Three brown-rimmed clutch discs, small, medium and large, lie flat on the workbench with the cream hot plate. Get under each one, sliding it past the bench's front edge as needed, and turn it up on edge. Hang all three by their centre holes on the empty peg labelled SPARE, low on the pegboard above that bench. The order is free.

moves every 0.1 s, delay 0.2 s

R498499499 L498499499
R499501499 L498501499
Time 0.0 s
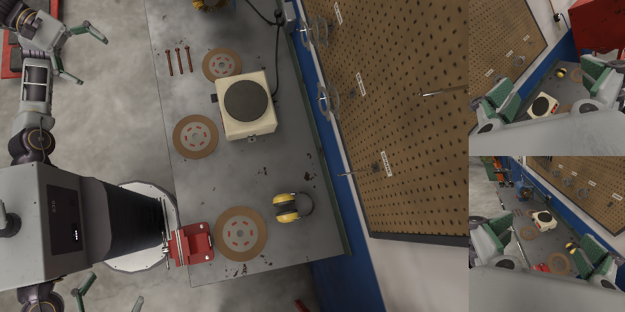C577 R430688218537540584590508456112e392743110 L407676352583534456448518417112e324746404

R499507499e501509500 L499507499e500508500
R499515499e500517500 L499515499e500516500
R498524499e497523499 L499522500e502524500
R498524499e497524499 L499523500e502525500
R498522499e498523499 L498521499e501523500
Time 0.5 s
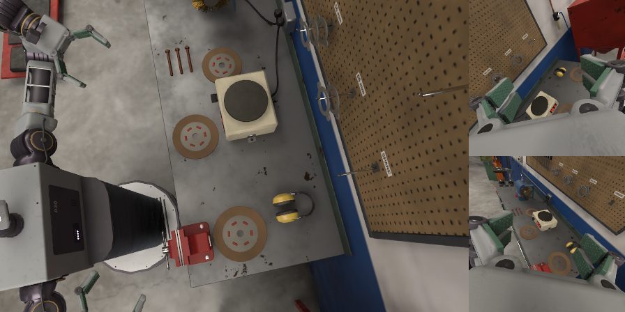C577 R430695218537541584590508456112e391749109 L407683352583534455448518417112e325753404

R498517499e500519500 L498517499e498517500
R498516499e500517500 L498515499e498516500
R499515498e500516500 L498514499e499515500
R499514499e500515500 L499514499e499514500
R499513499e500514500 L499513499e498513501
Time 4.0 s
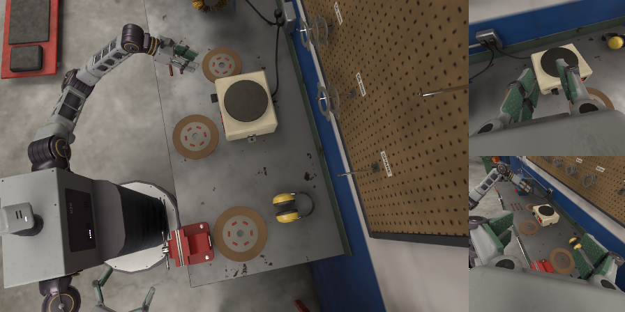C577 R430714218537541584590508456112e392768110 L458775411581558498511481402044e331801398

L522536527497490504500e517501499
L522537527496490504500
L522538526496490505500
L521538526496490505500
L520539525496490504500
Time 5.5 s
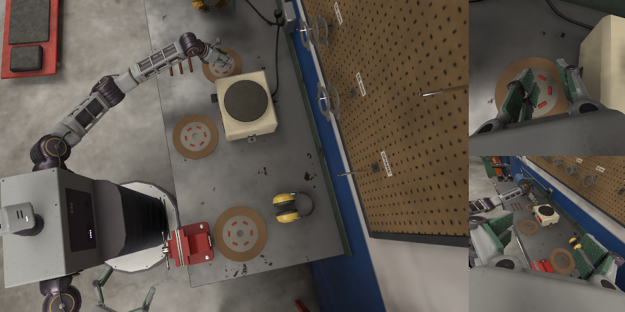C577 R430714219537541584590508456112e392768109 L486830444562577516555472422044e362805390

hold
hold
L499496499
hold
hold
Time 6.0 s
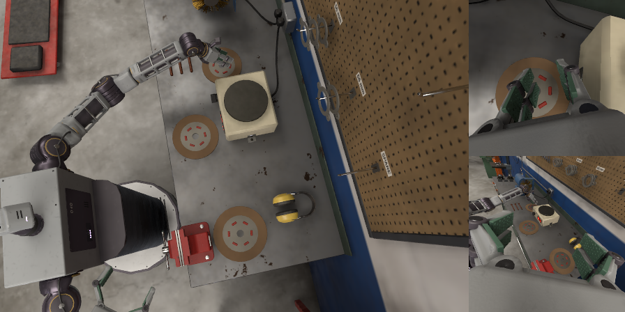C577 R430714218537541584590508456112e392768109 L486829444562577516556472422044e362805390

hold
L498511500e503507495
L497524501
L497532501500499500500
L497530502
L498525501
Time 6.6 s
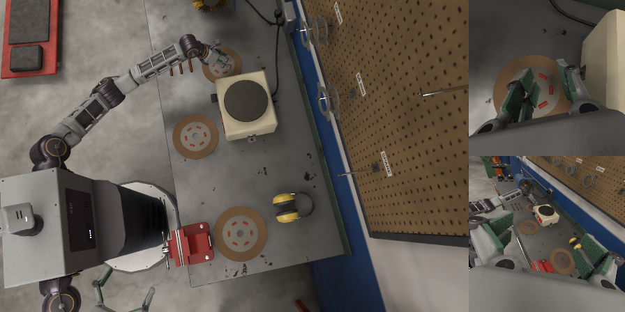C577 R430714218537541584590508456112e392768109 L486834444562577516555472422044e361807389

L498516501
L496506511501498499500
L493502522501495498500
L491501531501493497500
L489500537501492497500
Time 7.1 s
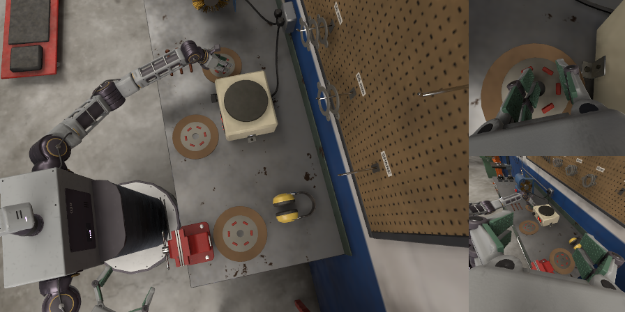C577 R430714218537540584590508456112e392768109 L485845447562576518557472423043e361810388

L488499537502492497500
L488498536502491496500
L487498535502490496500
L487498534503490496500
L486498533503491496500
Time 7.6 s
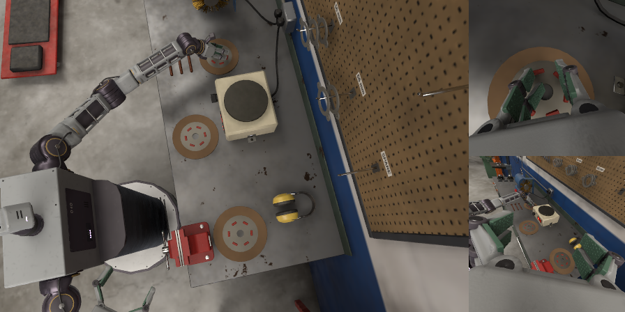C577 R430714218537541584590508456112e392768110 L480846467563571530567469433041e363806389

L484498533503491497500
L482498532503490497500
L480498531503490497500
L477498529502490497500
L475498527502490498500
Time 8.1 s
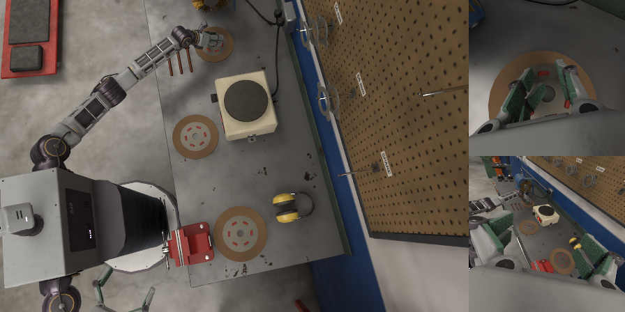C577 R430714218537541584590508456112e392768109 L473846483562566543575467443040e363804390

L472499524502490499500e496501502
L470499521501491500500
L467499517500492500500
L465499514500493500500
L463499510500495500500
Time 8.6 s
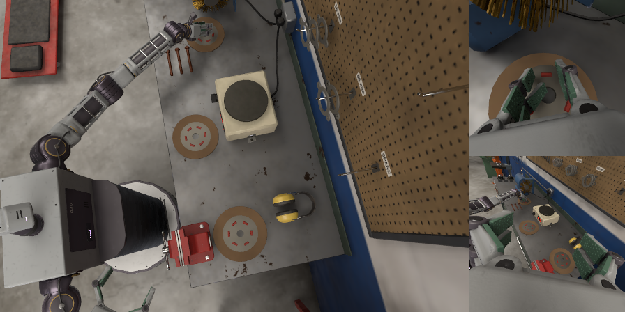C577 R430714218537541584590508456112e392768109 L458845499554563556584466457040e357804392

L463499507
L464499504
L465499502500500501500
L467500500
L470500498
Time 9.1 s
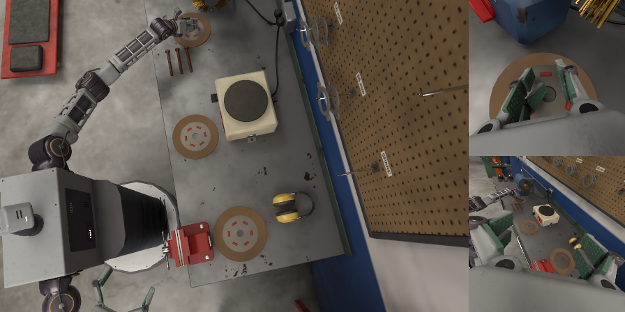C577 R430714219537541584590508456112e392768109 L441845504551563559586465462040e343805395

L472500496e472499501
L472500495e475506497
L472500494e478512493
L471501493e480517490
L469501491e479520487
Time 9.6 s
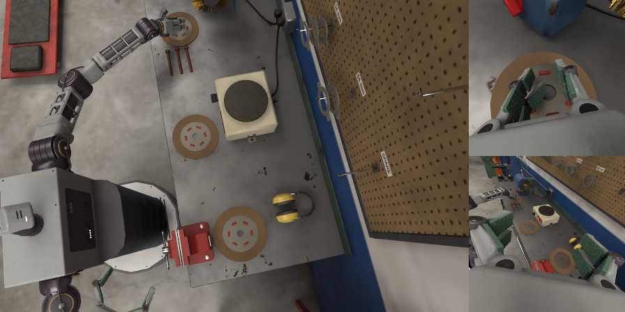C577 R430714219537541584590508456112e392768110 L425845503551563559586466462040e326804397

L466502490e475518486
L465501489
L466501489499500500500
L470501490
L476496492499500499500
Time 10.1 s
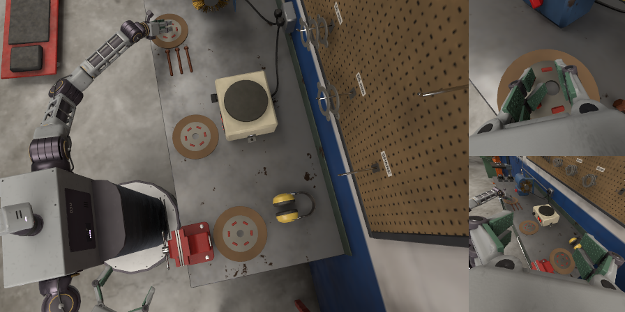C577 R430714219537541584590508456112e392768110 L408845499551563559586466462040e312812390

L485486494498500496500
L490480494497500492500
L487482492495499487500
L481489489494499484500
L479492489494499483500
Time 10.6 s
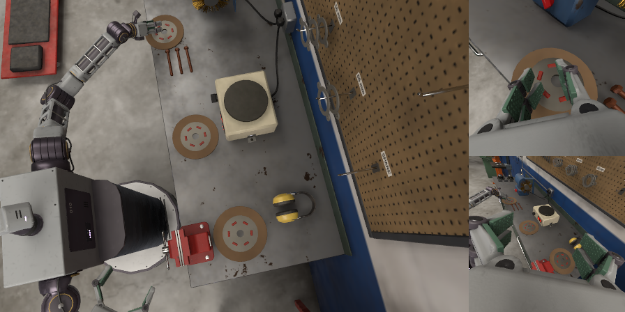C577 R430714219537541584590508456112e392768110 L397840496555561558584460464042e303816385

L480494489493499483500
L480496489493499483500
L480497489494499483500
L481497489494498483500
L482498490494498483500
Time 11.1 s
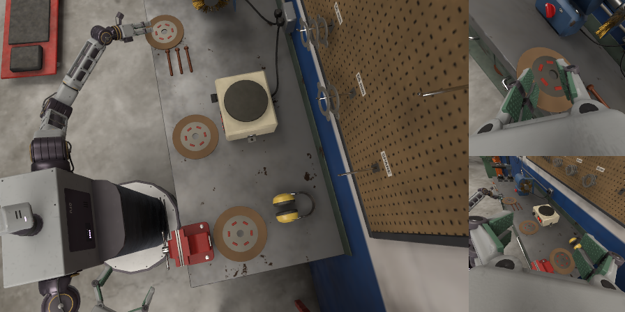C577 R430714219537541584590508456112e392768110 L385837490572547552565429473044e297828371

L482499490494499483500
L482500490494499483500
L482501491494499483500
L482501491494499483500
L483502491494499483500
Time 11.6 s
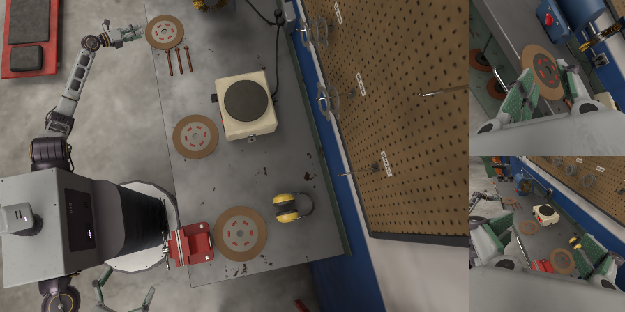C577 R430714219537541584590508456112e392768110 L375837485582528550540410484044e298837360

L484507491494499483500
L485515492493499483500
L490524495494499485500
L500534499496499488500
L510531505497499492500e527505505
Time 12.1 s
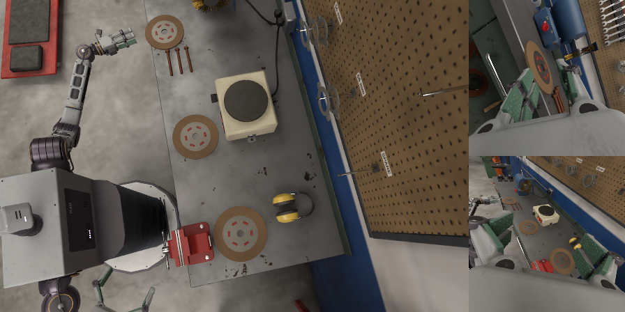C577 R430714218537541584590508456112e392768110 L366843481587507549510401497044e305844352

L520517511e524499513
L525503514e518495517
L524498513e514495516
L518498510500500500500
hold
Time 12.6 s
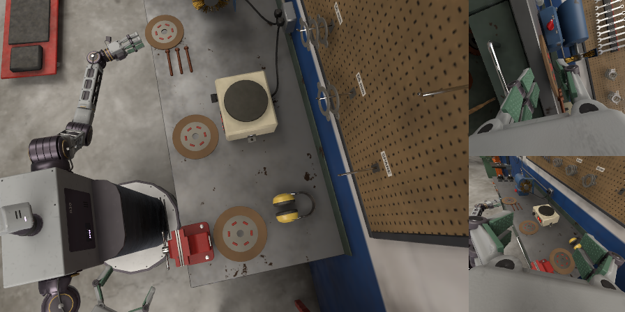C577 R430714219537541584590508456112e392768109 L375854486587500550500400500044e317844358

hold
hold
hold
L500498499
hold
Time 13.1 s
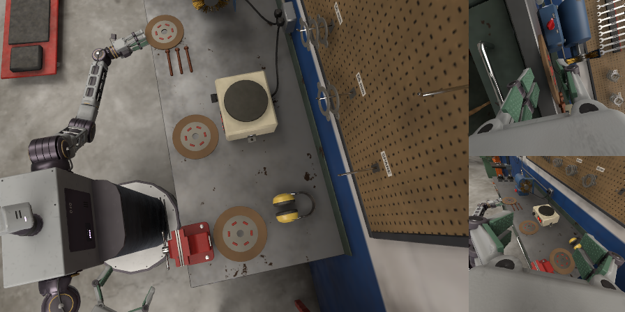C577 R430714218537541584590508456112e392768109 L379854488587500550500400500044e318844360

L501498499
hold
hold
hold
L502498499500506500484
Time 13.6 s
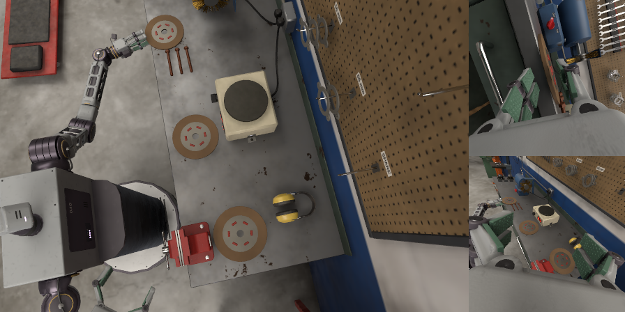C577 R430714219537541584590508456112e392768109 L379854488587500550500400500044e319844360

L504497499500512500500
L505496500500514500500
L505497500500513500500
L503497499500508500500
hold
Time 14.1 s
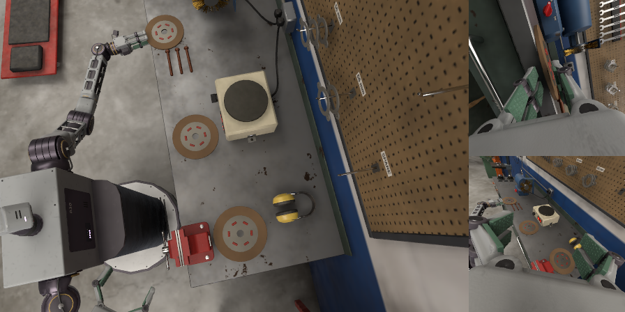C577 R430714219537541584590508456112e392768109 L382853488594500533500400500028e319836370

hold
hold
hold
L499498500
L499498500500500500472
hold
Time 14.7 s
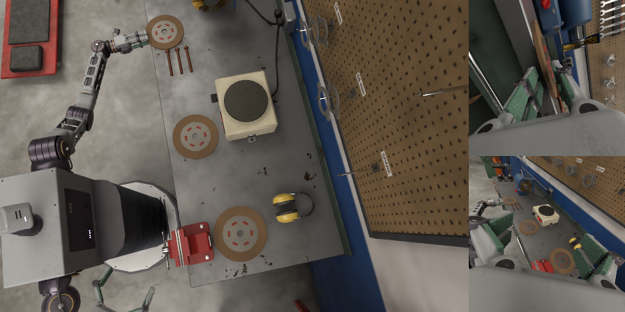C577 R430714219537541584590508456112e392768109 L382853488595500531500400500028e319835372

hold
hold
hold
hold
L495498498
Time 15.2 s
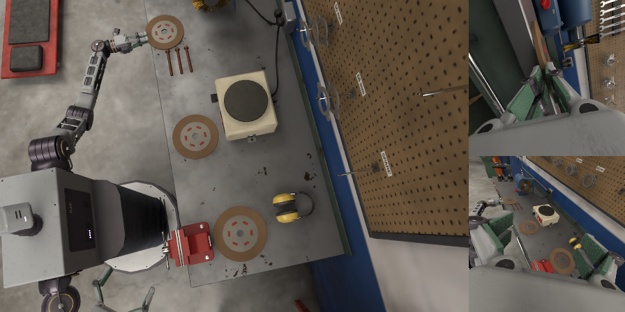C577 R430714219537541584590508456112e392768109 L382853488595500530500400500008e319835372

L487498498
L480498499
L477498499
L482498499
L490498499
hold
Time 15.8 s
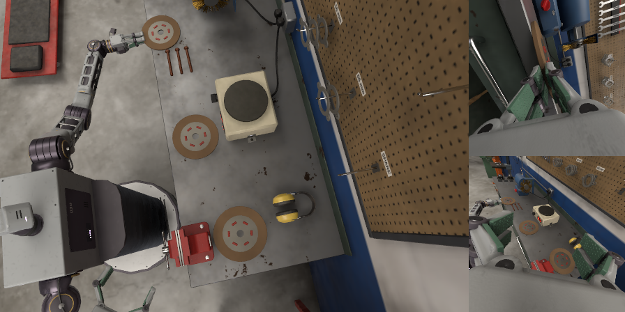C577 R430714219537541584590508456112e392768109 L376853488596500530500400500008e316835372

hold
hold
L499498500500500500516
hold
L499498499
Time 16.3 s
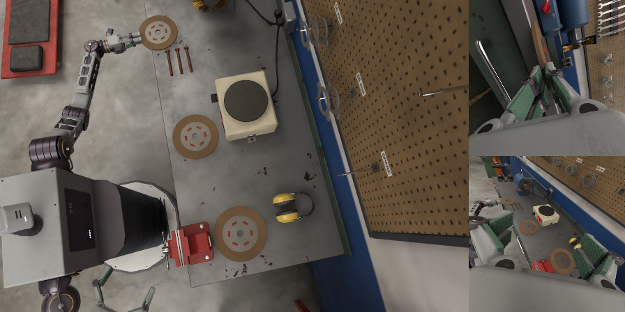C577 R430714219537541584590508456112e392768110 L374853488595500530500400500008e315834372

hold
L503498499
L509499501
L514499502
L515499503
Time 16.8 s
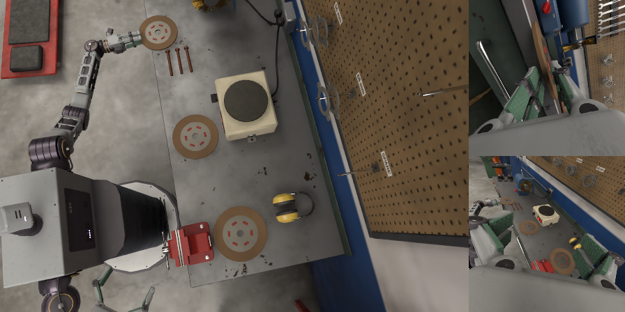C577 R430714219537541584590508456112e392768109 L374853488595500530500400500024e316834372

L511499502
L505498500
hold
hold
hold
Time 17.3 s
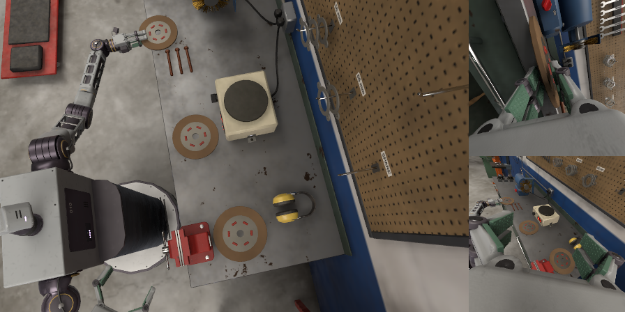C577 R430714219537541584590508456112e392768109 L380854489595500530500400500024e318834374

hold
hold
L498498499
hold
L499497499
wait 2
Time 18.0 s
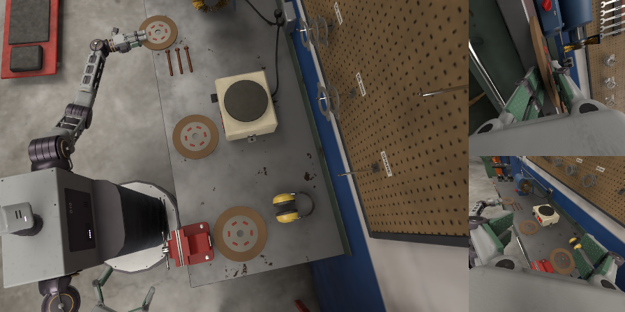C577 R430714219537541584590508456112e392768109 L380854489595500530500400500024e318834373

L499498499500500499476
hold
L499498499500500500500
hold
hold
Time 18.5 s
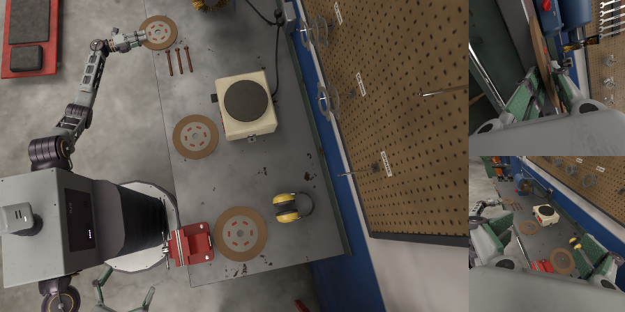C577 R430714219537541584590508456112e392768109 L380854489595500530500400500015e318834374

hold
L499498499
L499489499501500499500
L501477499502501498500e502501499
L506462500505503496500e506497505
L513452501508504493500e511494509
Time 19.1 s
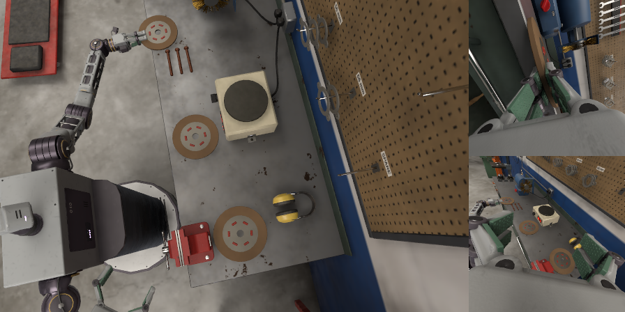C577 R430714219537541584590508456112e392768109 L380851490596500530500400500008e318834373

L520449500510504491500
L524451497510504491500
L526456486508505492500
L527461474507505494500
L526467464505504495500
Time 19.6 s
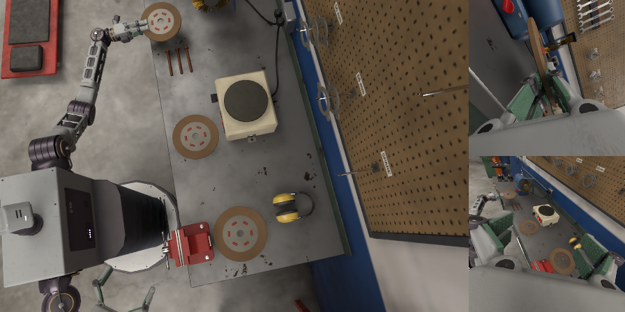C577 R430714219537541584590508456112e392768109 L390829489597489522491401486008e322832376

L525470459504504495500
L526471457504504495500e508518478
L526471458504505495500e510515480
L526472459504505496500e508513482
L526472458504504496500e507511483
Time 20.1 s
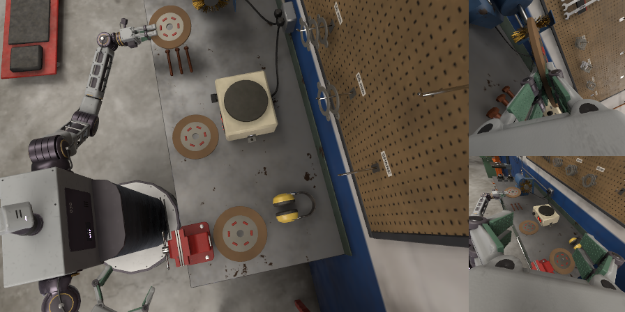C577 R430714219537541583590508456112e392768109 L405814469598483514486403480008e323840366

L525472458504504495500e507510483
L525471457504504495500e508508485
L525472458504504496500e509507487
L526472458504504496500
L526472458504505495500
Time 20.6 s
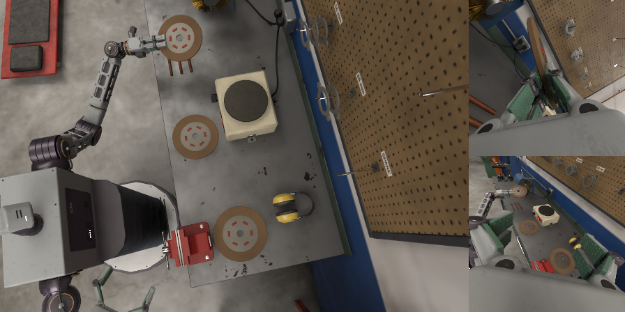C577 R430714219537541584590508456112e392768109 L421800445598480506482405474008e325846356

L526472458504504495500
L526473458504504496500
L526473458504504496500e513505493
L526473459504504495500
L527474459503503494500
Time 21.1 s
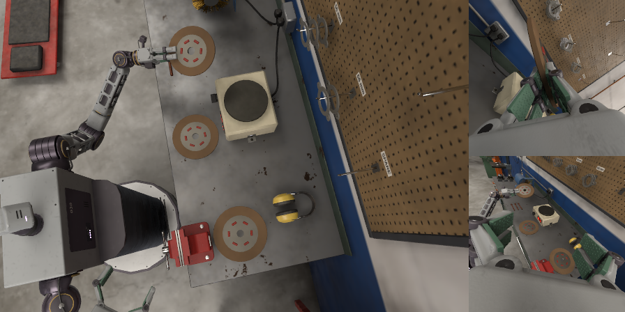C577 R430714219537541584590508456112e392768109 L436787423597477497477408469008e327848353

L528474458503503495500
L528475458504503495500
L527475458504503495500e521501495
L528475459504503494500
L529476459504503494500
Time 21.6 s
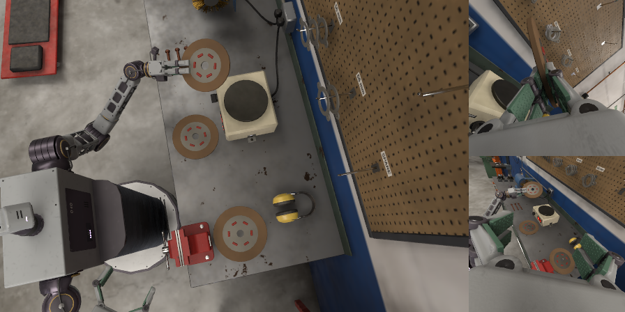C577 R430714218537541584590508456112e392768109 L451776403596473491472411465008e332848353

L529477459503503494500
L529477459503502494500
L529477459504502494500
L529477459504502494500
L530478460503502494500e533497490
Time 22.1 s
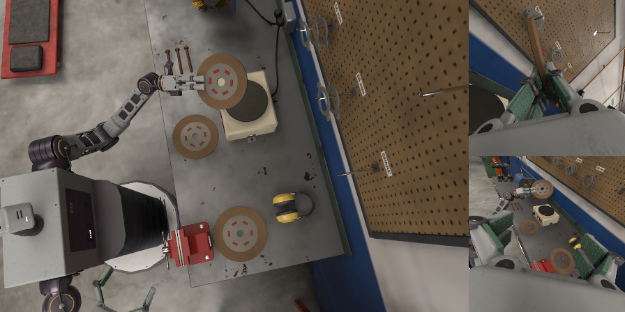C577 R430714218537541584590508456112e392768109 L467765380594468486465415461008e343848352

L530479459503502494500e534496487
L531478459504502494500e534494487
L530478459504502494500
L530479460503501494500
L530479459503501494500
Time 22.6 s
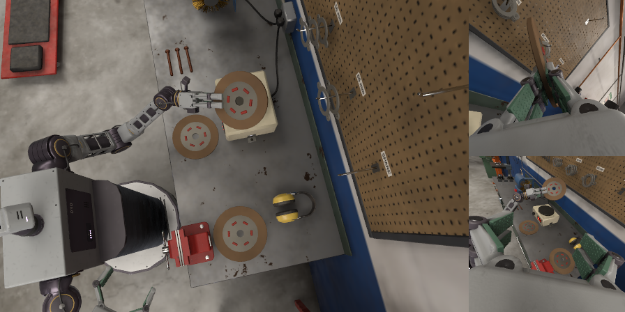C577 R430714218537541584590508456112e391768109 L486754356591463480458421455008e363844347

L530478459503502493500
L531478459504502493500
L531479460503501494500
L530479460503501494500
L529478459503502494500
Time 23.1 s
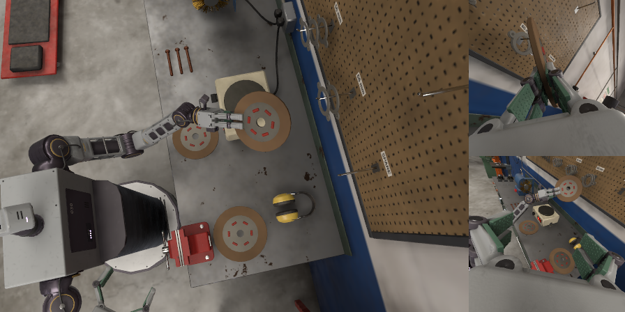C577 R430714218537541584590508456112e391768109 L503746336587458475451427452008e377839341

L529478460503502494500
L529478460503501494500
L530479460504501494500
L530479460504501494500
L529479461503501495500
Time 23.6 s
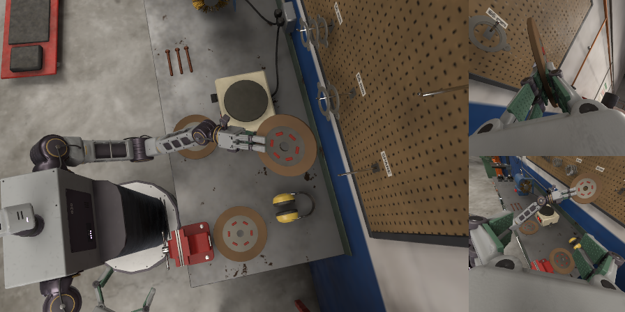C577 R430714218537541584590508456112e391768109 L522735312583453470444436448008e396825332

L527479462503501495500
L522480467502501495500e521466503
L518484475502500496500e517473493
L515485477502500496500
L513483478502501496500
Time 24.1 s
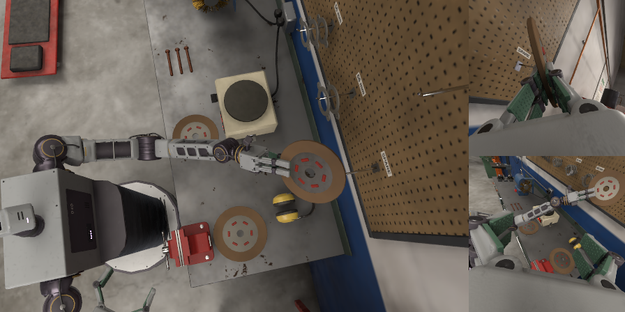C577 R430714218537541584590508456112e391768109 L537727294579450466439442446008e406812331

L512483478502501496500
L507487483
hold
hold
hold
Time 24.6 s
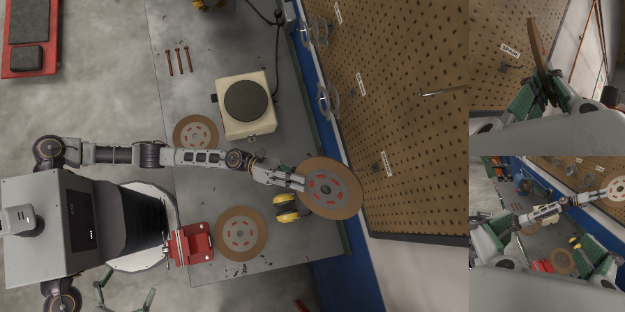C577 R430714218537540584590509456112e392768109 L545723283577449463437446444008e413801320

L495494502499500497500
hold
L497495501499500497500
L504495509499501496500
L510497517499502495500
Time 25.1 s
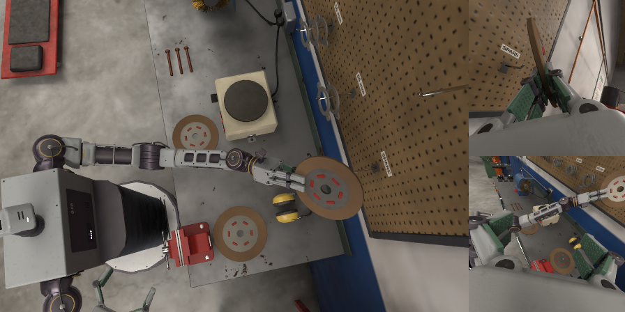C577 R430714218537540584590508456112e392768109 L545723284577448463437446444008e413801319

L513500520499501495500
L514501519499501496500
L511501515
L508502511
L506503507
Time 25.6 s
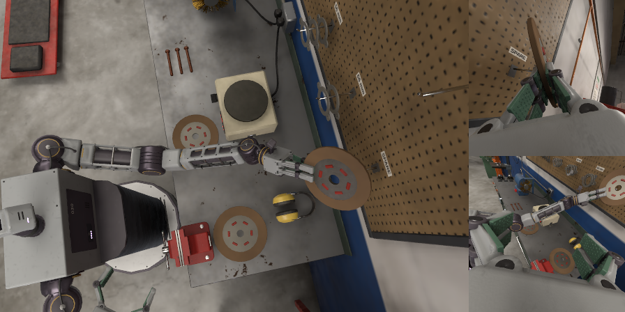C577 R430714218537541584590508456112e392768109 L553725292573444460432450447008e415793313

L506501505
L507499503498497501500
L507498502498496503500
L505500499498496503500
L502501499498497502500
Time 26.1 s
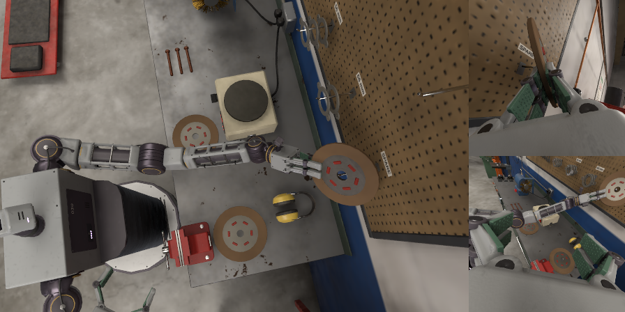C577 R430714218537541584590508456112e391768109 L560728295576446463435447445008e418784313

hold
hold
hold
hold
L493497502501500499536
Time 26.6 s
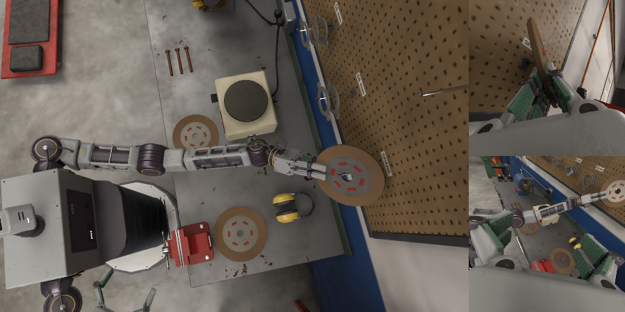C577 R430714218537540584590509456112e392768109 L563730294579449466439444444008e418781312

hold
L494497502499500499500
hold
hold
hold
